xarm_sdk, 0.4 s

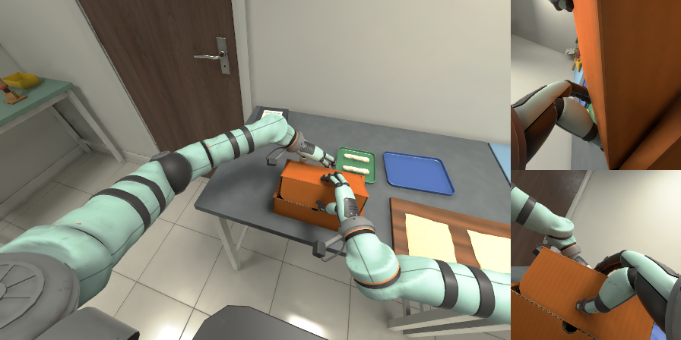R 466 -11 935, 57 50 -65, 75 0 66, 49, tips 13 9 105, 18 70 105, 3 70 105. L 615 18 863, 34 -20 -92, 6 98 -19, 81, tips 12 8 104, 17 -86 105, 3 -86 105. Base. Head 20 42. Camera 139 28 1361, 60 25 -75, 34 -94 -5
right.set_servo_cartesian([465.8, -11.0, 934.7, 134.5, -22.1, 110.9])
right.set_gripper_position(513)
right.move_thumb(13.1, 8.7, 104.9)
right.move_index(17.7, 69.8, 105.4)
right.move_middle(3.4, 70.0, 105.1)
left.set_servo_cartesian([615.0, 17.9, 862.9, -168.1, 19.9, -179.5])
left.set_gripper_position(850)
left.move_thumb(12.3, 7.6, 104.1)
left.move_index(17.3, -85.6, 105.0)
left.move_middle(3.3, -86.3, 105.0)
base.move(0.0, 0.0, 0.0)
head.move(19.9, 41.9)

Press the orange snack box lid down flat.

right.set_servo_cartesian([460.2, -11.4, 920.3, 144.4, -25.4, 106.8])
right.set_gripper_position(472)
right.move_thumb(12.4, 12.7, 104.9)
right.move_index(17.7, 66.8, 105.4)
right.move_middle(3.6, 68.5, 105.0)
left.set_servo_cartesian([614.7, 18.0, 862.6, -168.1, 20.0, -179.6])
left.move_index(18.3, -86.6, 105.0)
left.move_middle(3.4, -85.8, 104.7)
base.move(0.0, -0.1, 0.0)
head.move(19.9, 41.8)
